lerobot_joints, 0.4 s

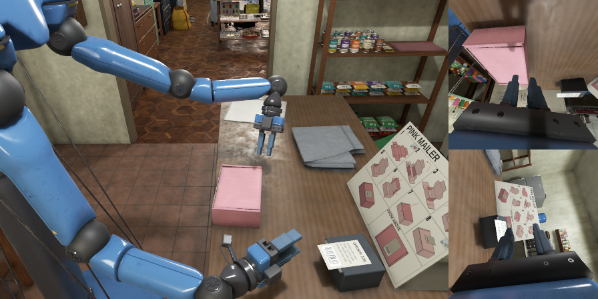R joints 28 13 80 89 -57 3, 660 -308 969, 87 49 1, 0 0 100, 40. L joints -2 57 35 32 -105 -111, 669 81 962, -24 -51 -83, 89 -46 3, 22. Torso joints 673. Base. Camera 465 -780 1571, 6 82 -56, 100 -9 -2
{"right_j1.pos": 27.6, "right_j2.pos": 12.7, "right_j3.pos": 79.7, "right_j4.pos": 88.8, "right_j5.pos": -56.8, "right_j6.pos": 2.7, "right_grip.pos": 43, "left_j1.pos": -1.9, "left_j2.pos": 57.0, "left_j3.pos": 35.5, "left_j4.pos": 32.3, "left_j5.pos": -104.9, "left_j6.pos": -111.1, "left_grip.pos": 23, "t1.pos": 672.7, "forward.pos": 0.0, "left.pos": 0.0, "turn_left.pos": 0.0}

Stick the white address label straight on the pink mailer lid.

{"right_j1.pos": 27.5, "right_j2.pos": 12.8, "right_j3.pos": 79.5, "right_j4.pos": 88.8, "right_j5.pos": -56.7, "right_j6.pos": 2.6, "right_grip.pos": 43, "left_j1.pos": -1.8, "left_j2.pos": 57.3, "left_j3.pos": 34.7, "left_j4.pos": 32.3, "left_j5.pos": -104.6, "left_j6.pos": -111.4, "left_grip.pos": 23, "t1.pos": 672.7, "forward.pos": -8.6, "left.pos": -94.7, "turn_left.pos": 8.0}
